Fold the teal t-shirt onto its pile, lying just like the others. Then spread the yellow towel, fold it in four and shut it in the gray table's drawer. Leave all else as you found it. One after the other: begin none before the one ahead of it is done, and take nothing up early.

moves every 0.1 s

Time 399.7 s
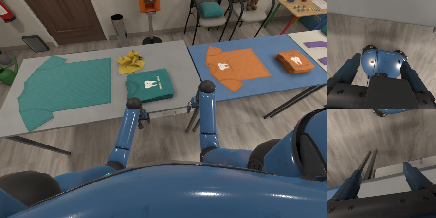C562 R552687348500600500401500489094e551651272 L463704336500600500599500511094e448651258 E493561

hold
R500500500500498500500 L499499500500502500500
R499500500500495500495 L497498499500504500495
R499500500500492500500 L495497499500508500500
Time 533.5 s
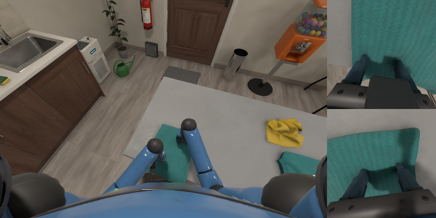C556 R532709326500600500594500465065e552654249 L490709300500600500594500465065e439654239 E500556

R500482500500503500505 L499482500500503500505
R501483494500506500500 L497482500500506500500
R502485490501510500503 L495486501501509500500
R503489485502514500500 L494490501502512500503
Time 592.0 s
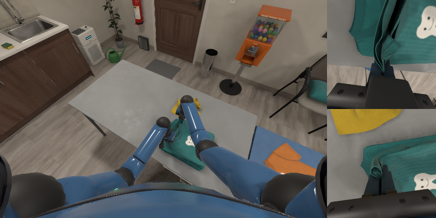C556 R533715370497600501588503453009e546642291 L509715327517598490587480454009e458652265 E500556

R493510504498500496500 L494511504498500496500
R493510504498500496500 L493511504498500496500
R492510504498500497500 L493510503498500497500
R493510504498500497500 L493509503499500497500
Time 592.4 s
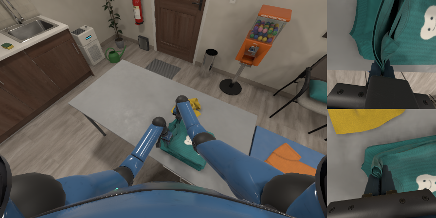C556 R530720372503600498588497453009e543637298 L507720329522597487585474455009e457651267 E500556

R495508504499500497500 L494508503499500497500
R496506502499500498500 L495507502499500498500
R496504501 L497504502499500499500
R498501500500500499500 L498502501
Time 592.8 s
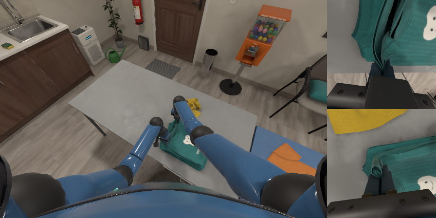C556 R528723373505600497588494453009e540632303 L505723330525596485585471455009e456651268 E500556

hold
hold
hold
R500500500
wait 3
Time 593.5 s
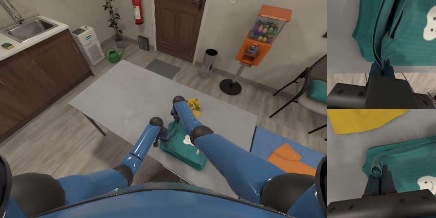C556 R528723373506600497588493453009e540632304 L505723330525596486585471455009e456651268 E500556

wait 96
R500499500
Re500506498 L500499500e499505499
Re501512496 Le499509498
R500499500e501516495 L500499499e499513498
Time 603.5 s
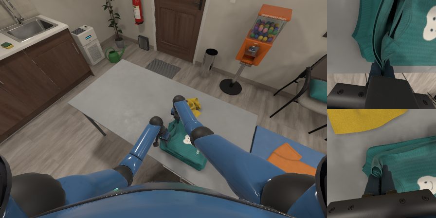C556 R528721373506600497588493453009e540633302 L505721330525596486585472455009e456651268 E500556

Re501518494 Le499514498
Re501521494 L500499500499500499500e498516498
Re501523495 L500499500e499518499
Re501523495 Le499520498
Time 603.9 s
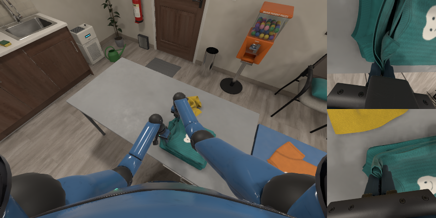C556 R528714373506600497588493453009e541635299 L505714330526596485584471455009e455651267 E500556

Re501522496 Le500520499
Re500521497 Le500520500
Re500521498 Le500520500
Re500521499 Le500520500
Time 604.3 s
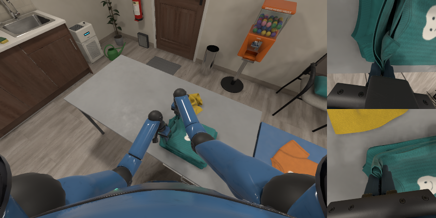C556 R528706373506600497588493453009e541637297 L505706330525596485584471455009e455652267 E500556

Re500520499 Le501520501
Re500520500 Le501519502
Re500519501 L500500500e501519502
R500500500e500516501 Le501516502
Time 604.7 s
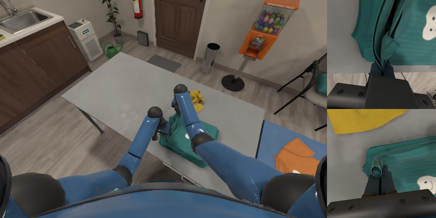C556 R528697373506600497588493453009e542637297 L505697330525596485584471455009e455651267 E500556

Re500512502 Le501513502
R500500500e500509502 L500500500e501510501
Re500506501 Le501507501
hold
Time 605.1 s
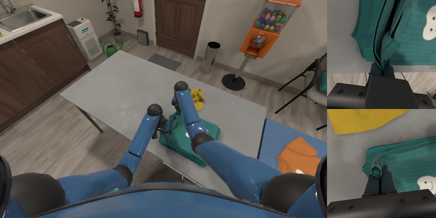C556 R528692373506600497588493453009e542637297 L505692330525596485584471455009e456651268 E500556

hold
hold
hold
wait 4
R500501500499500498500 L500501500500500499500
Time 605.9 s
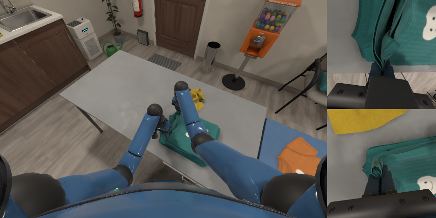C556 R528692373506600497588493453009e542637297 L505692330526596485584470455009e456651268 E500556

R500502500498500497500 L500502500499500498500
R499503500497499496500 L499503500498500497500
R499504500497500495500 L499504500498500496500
R499504500496500493500 L499504500497500495500
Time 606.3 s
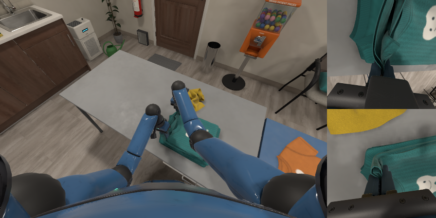C556 R528694373513599492587485453009e540635300 L504694330530594482583465456009e455651268 E500556

R500504499496500493500 L500504500497499495500
R500504500496500493500 L500505500497499494500
R500505500496500492500 L499505500497500494500
R499504500496500492500 L499505500497500495500
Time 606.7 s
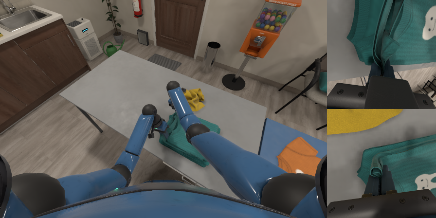C556 R528696373524596486585472455009e536630305 L504696330538590478579456458009e454651269 E500556

R499504500496500493500 L500505500497500495500
R500504500496500494500 L500504500497500495500
R500503500496500494500 L500503500498500495500
R500502500497499495500 L500502500499500496500
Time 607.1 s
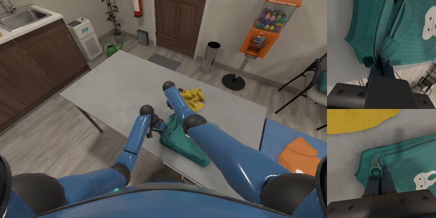C556 R528698373533592480581461457009e532622311 L504698330545586475576449460009e453651269 E500556

R500502500498499497500 L500502499499500498500
L500501499499500499500
hold
L500500500
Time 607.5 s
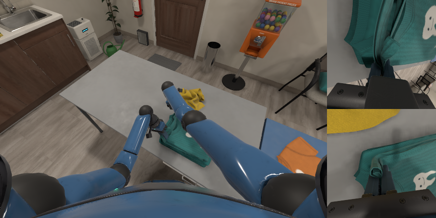C556 R528698374535591479581459458009e530618314 L504698330546585474575447460009e453651270 E500556

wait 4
L501500500
hold
L500500500
hold
L500500500
hold
R500500500500500499510 L500500500500500500510
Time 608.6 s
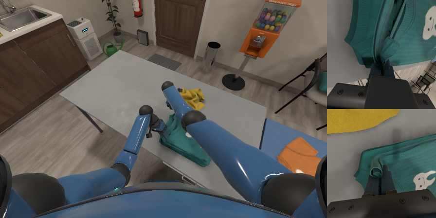C556 R528698374535591479581459458009e531618314 L504698331546585474575447460009e453651270 E500556

R499500501501500500500 L499499501500500501500
R496499502501500502524 L497498502501500502524
R495499502501500502500 L496498502501500502500
R496498503501500502525 L495498502501500502505
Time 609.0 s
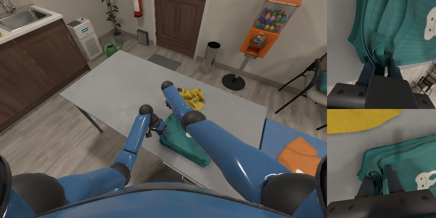C556 R526698374533592481582462457033e530618314 L503698331543587475577450460038e453651270 E500556

R496499502501500502500 L495498503501500502500
R495499502502500502504 L496498503501500502504
R495499502502500503500 L496498502502500502500
R496499502501500503504 L496498502502500502505
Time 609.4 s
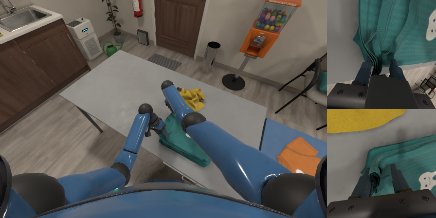C556 R524698375530594483583466456046e531620313 L501697333541588477578453459047e453651270 E500556

R496498502501500502500 L496499502501500503500
R496498503501500502505 L496499502501500503504
R496499502501500502500 L496498502501500502500
R496499502502500502504 L495498502501500502505
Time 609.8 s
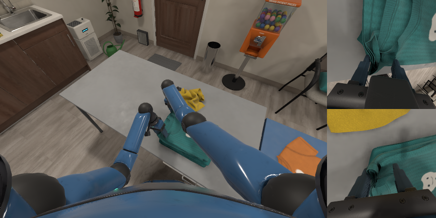C556 R522697377527595484584469456055e531620313 L499696334537590478580457458056e453651270 E500556

R495499502502500502500 L495498502501500502500
R496499502501500502500 L496498502502500502500
R498499501
R499500500500500501500
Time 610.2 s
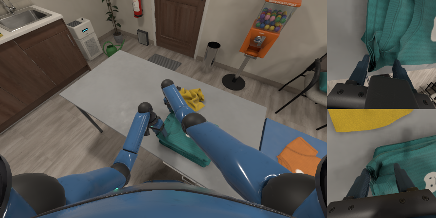C556 R521697378525596486585472456055e531621312 L498696334535591480581459457056e453651270 E500556

hold
L500500500
hold
R500499500500501500503
R498499501501501501500 L497499501500500501500
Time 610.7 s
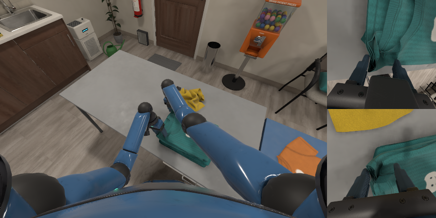C556 R521697378524596486585472455055e531621312 L497696334535591480581460457056e453651270 E500556

R494498503501500502506 L494499503501500503506
R490498505502499503500 L490499506502500504500
R487497508503500504506 L487499507503500504510
R485496509503500506500 L485498508503500505500
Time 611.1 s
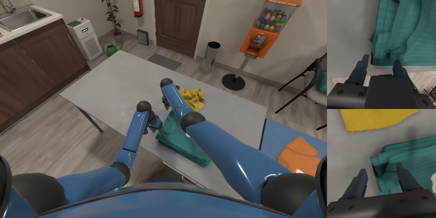C556 R516696380518598489586479454066e530619313 L492695337530594483583466456065e453651271 E500556

R483495509503500507500 L484497509503500507511
R483495509504500507500 L483495510504500508500
R484494509504500507504 L483494509505500508500
R484492509504500506500 L484493509505500507500
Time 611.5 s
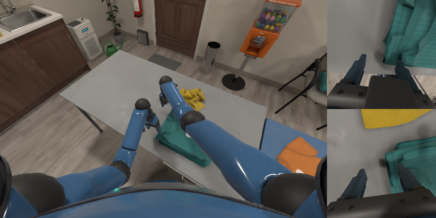C556 R509693385508600495588490453070e529618314 L485693342519598490586479454068e453650272 E500556

R485491509504500506500 L484493508506500507500
R486489508503500506500 L485491508508500506500
R488487506503500505500 L487490507509500505500
R489485506503500504500 L488489507509499505500
